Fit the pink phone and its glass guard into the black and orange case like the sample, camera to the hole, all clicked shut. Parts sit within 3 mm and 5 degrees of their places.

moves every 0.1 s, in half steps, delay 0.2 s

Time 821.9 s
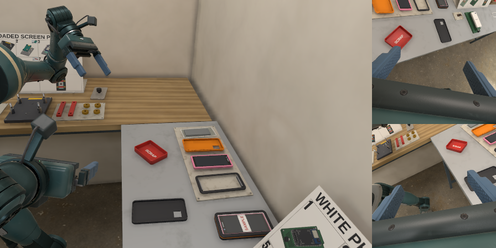C531 R449588348499548588600508496110e398610273 L438580447561565454462473411110e374603508

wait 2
L502500500
L506500499498500500500
L510502498496498501500
L512502499494498501500e507506496
L516502498493498504500e510508498
L520502497493496504500e514506497
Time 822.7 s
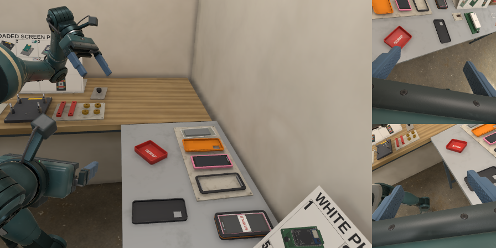C531 R449588348499548588600508496110e398610273 L439580447561564454463471412110e375604508

L523504494493496504500e516506496
L527506493490496502500e515508494
L530506495489494505500e512508497
L533508492489494505500e517506494
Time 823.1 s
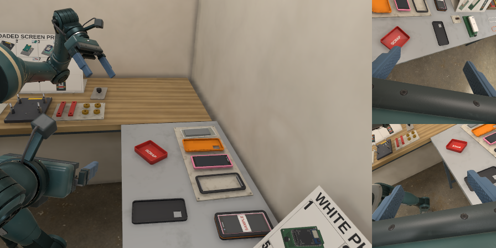C531 R449588348499548588600508496110e398610273 L443581446560563451466465413110e378605507

L537510491489494505500e521506493
L540514488487494507500e523508492
L542514488487494507500e525506492
L544516485489492507500e526506490
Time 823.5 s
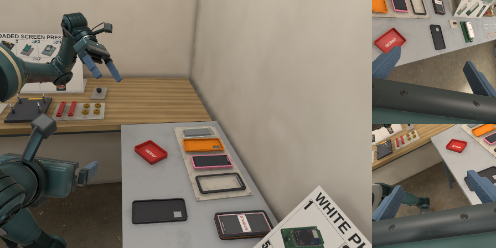C531 R449588348499548588600508496110e398610273 L451583445560561449471457415110e382606506

L547520482489492507500e526506490
L549522480490492509500e527504491
L551526480492492508500e529502491
L552528477494492508500e532502488
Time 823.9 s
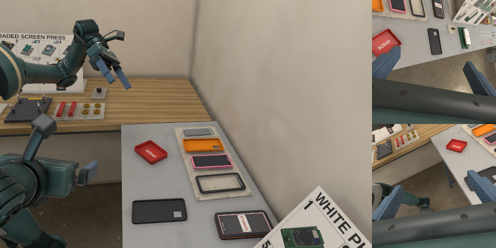C531 R449588348499548588600508496110e398610273 L461587441559561447479448417110e387606504

L552532475494492508500e534502486
L552534475494490508500
L553538473496490507500
L551540473499490506500e532492488
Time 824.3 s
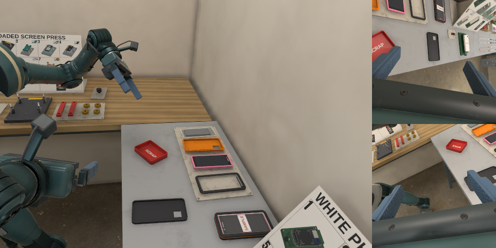C531 R449588348499548588600508496110e398610273 L471593437558562447487443419110e394606502

L551542473501492506500e533486490
L550544476504490507500e533484490
L548546476505490505500e532486488
L546548479507490504500e530484489
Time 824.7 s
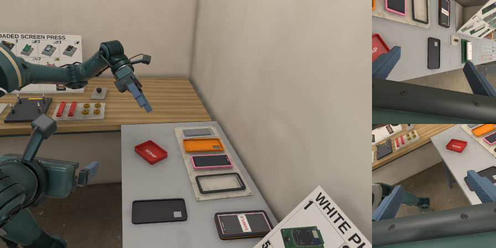C531 R449588348499548588600508496110e398610273 L483603431558565452496443418110e401605499

L545550481509492502500e528482489
L542548486511492502500e528480489
L541550490512490499500e526478490
L540548496512490499500e526476490
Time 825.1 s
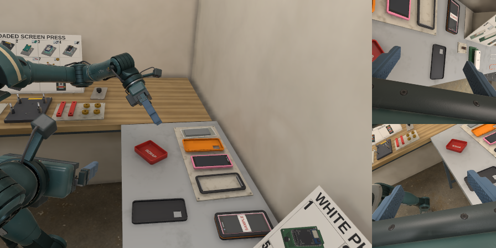C531 R449588348499548588600508496110e398610273 L491612427559569458502447415110e408601496

L537546501514492499500e524474490
L537544508516492496500e522474490
L536542512517492496500e520474491
L534540521517492496500e520470491
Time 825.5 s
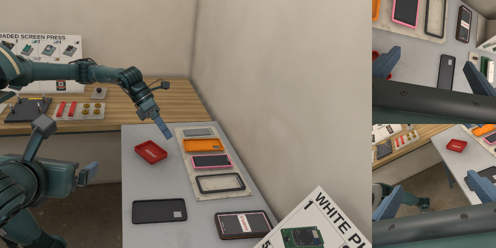C531 R449588348499548588600508496110e398610273 L501623427563572471508457410110e413596494

L533534525519494493500e515472494
L532530531518494491500e513472495
L529528534519494493500e511474495
L528524539519494493500e511470495
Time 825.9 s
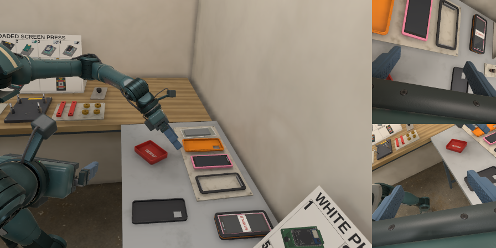C531 R449588348499548588600508496110e398610273 L507630431566573482511467406110e417590492

L526520539517494494500e509472496
L526514541517494492500e507474496
L523512544517496492500e507472496
L521510544517496494500e505478497
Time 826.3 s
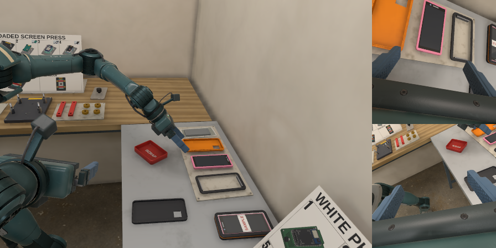C531 R449588348499548588600508496110e398610273 L513635440571571496514480403110e419584491

L519506545515496494500e502480500
L518502541515498494500e502478500
L516500539513498493500e502480500
L512500534511498495500e504484499
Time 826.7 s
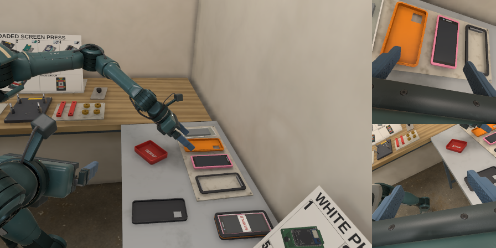C531 R449588348499548588600508496110e398610273 L517636449574567505515491402110e420580491

Re500498500 L510500533509498496500e501486498
L509500527509498496500e501486498
L508498523507498496500e503492497
L506498517506498499500e501490498
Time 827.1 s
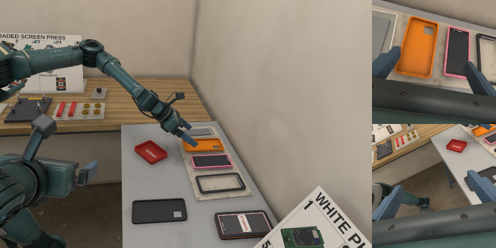C531 R449588348499548588600508497110e398610273 L520637456576564511516497401110e420576491

L503498514
L501500506502500500500
hold
L500500500
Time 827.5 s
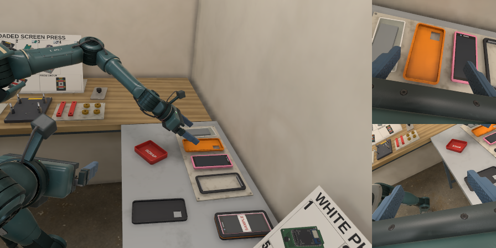C531 R449588348499548588600508496110e398610273 L520636458576563513517500401110e420575490

hold
hold
L514518509500500500469
L531536517
L544548522
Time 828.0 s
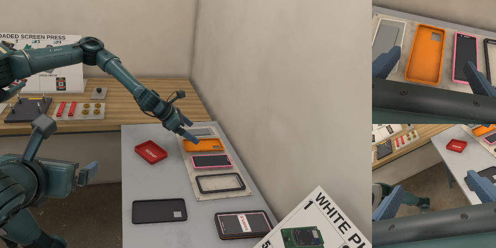C531 R449588348499548588600508496110e398610273 L521637459577563513517500401104e421576490

L548546519
L540536513
L529524507
L513510503
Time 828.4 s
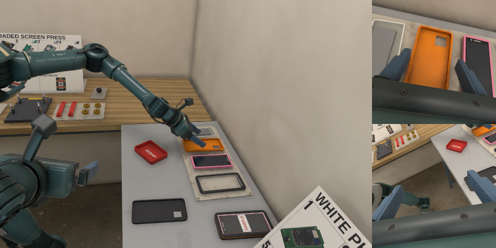C531 R449588348499548588600508496110e398610273 L530647463576563513517500401079e426581484

L504504501
hold
hold
L500504500
L498506500
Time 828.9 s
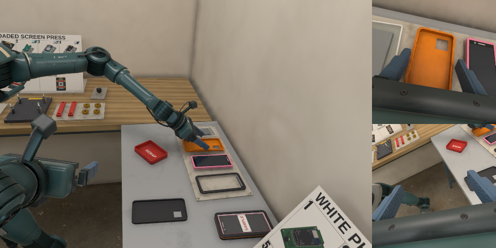C531 R449588348499548588600508496110e398610273 L532648464577563513517500401079e427582482

L500508500
L500510502
hold
hold
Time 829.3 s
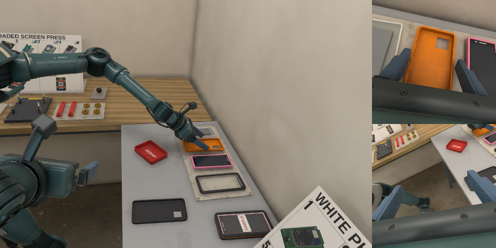C531 R449588348499548588600508496110e398610273 L532649464577563513517500401079e428582482

hold
L498504500500500500460
L498504500500500500460
L500504500500500502460
L500504500500500502490
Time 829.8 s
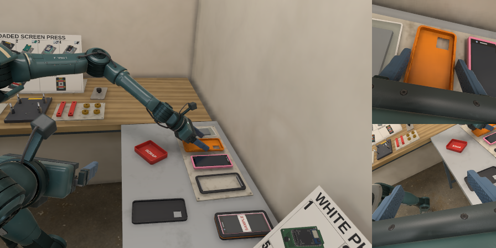C531 R449588348499548588600508496110e398610273 L532649464577562513517500401075e427583482

L497492497500502502490
L491468490500502500490e496478509
L476452469e490466517
L452458440
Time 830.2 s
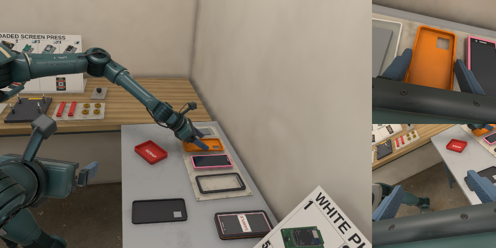C531 R449588348499548588600508496110e398610273 L532647463577563513516500401074e427581483

L437476419
L433490409500502500500
L432496407
L430502406e513500487
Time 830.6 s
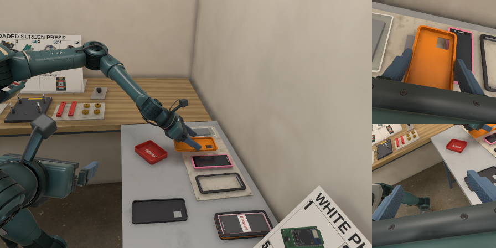C531 R449588348499548588600508497110e398610273 L520641448577563512516500401074e425578485

L429502404500502500500e521498476
L430504406e525502469
L430504408e528504462
L435502411500502500500e529502458
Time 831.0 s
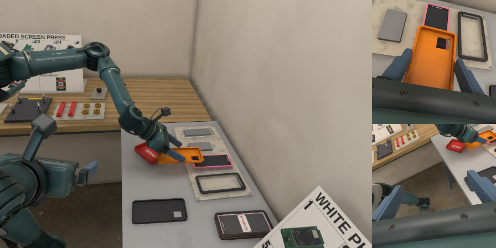C531 R449588348499548588600508496110e398610273 L504641426577563511515500401074e428578481

L444500423
L458502444
L475500467
hold
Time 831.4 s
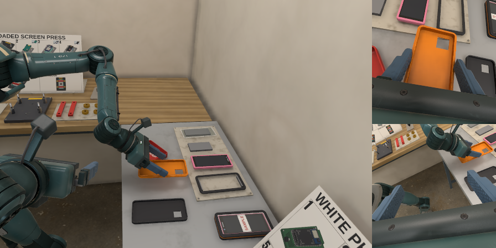C531 R449588348499548588600508496110e398610273 L493642411577563511514500401074e433579473

hold
hold
L500500500
L499500496
L501502477
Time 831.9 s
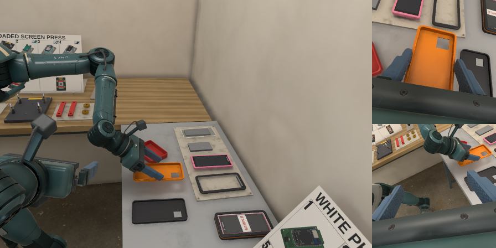C531 R449588348499548588600508496110e398610273 L493642410577563511514500401074e434579472

L503504452
L504506423
L504510406502498500500e534510410
L506518404
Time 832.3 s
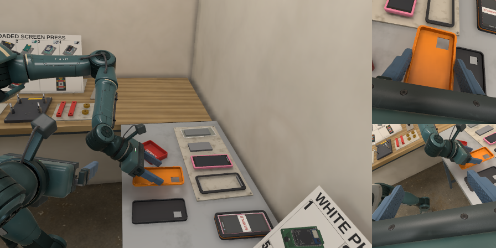C531 R449588348499548588600508496110e398610273 L493643399577563511514500401074e438581464

L504526417
L502530448
L501528477
L501518496
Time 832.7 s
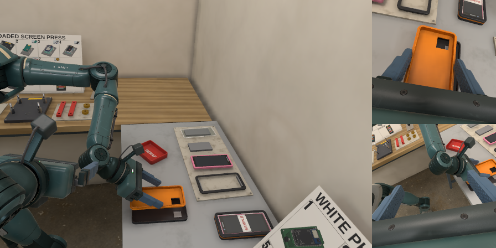C531 R449588348499548588600508496110e399610273 L494647385577563512515501401074e442585447

hold
hold
hold
L503500495
L507502488498498499500
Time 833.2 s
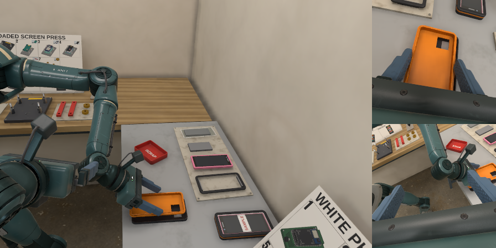C531 R449588348499548588600508496110e399610273 L494650384577563512515501401074e442587446

L509502486
L506502490500500500500
L503504495
hold
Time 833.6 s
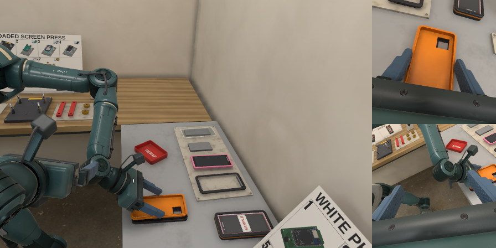C531 R449588348499548588600508496110e399610273 L496650382577563512515500401074e442587444

L500506500
L500508500
L500510500
L500508500
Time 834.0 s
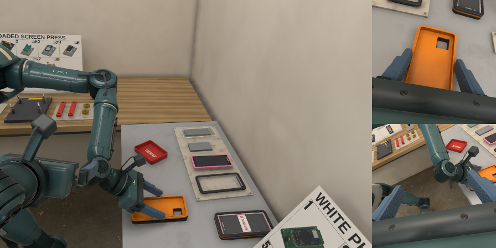C531 R449588348499548588600508496110e399610273 L496652382577563512515500401074e442588444

L498512500
L500512500
L500518500
L500526500
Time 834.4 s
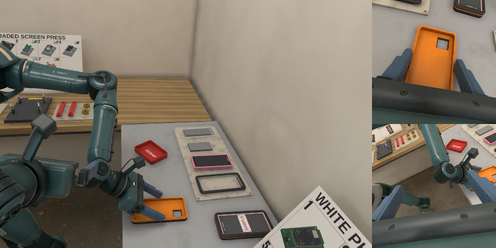C531 R448588348499548588600508496110e399610273 L496652382578562512515500401074e442589443

L500532500
L500538500
hold
L500538500
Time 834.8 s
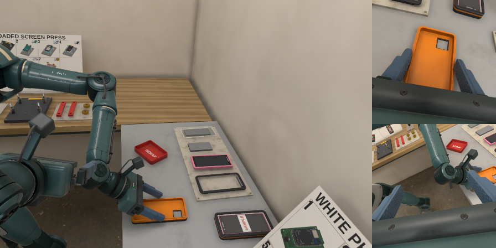C531 R448588348500548588600507497110e399610273 L496653382579560512515500401074e442590443

hold
hold
L500528500e500500498
L500518500
L500508500
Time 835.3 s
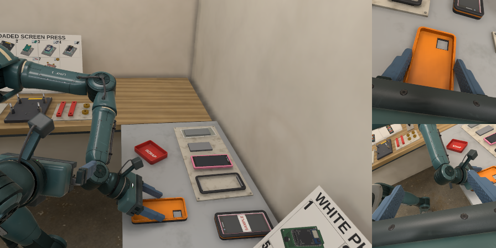C531 R448588348499548588600507496110e398610273 L496653382579560512515500401074e442590443

L500498500
L500490500
L500486500
L500488500
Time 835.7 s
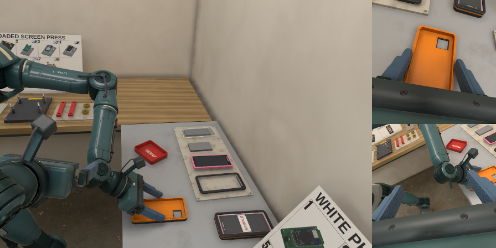C531 R449588348499548588600508496110e398610273 L496652382577563512515500401074e442588443

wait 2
L500500500
hold
L500496500
L498490500
L497492505
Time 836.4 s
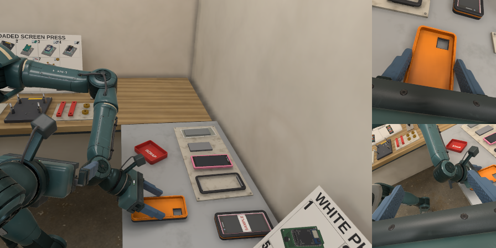C531 R449588348499548588600508496110e398610273 L496651382577563512515500401074e442587444

L494498510
L493502512
L491502513500502498500
L494500508
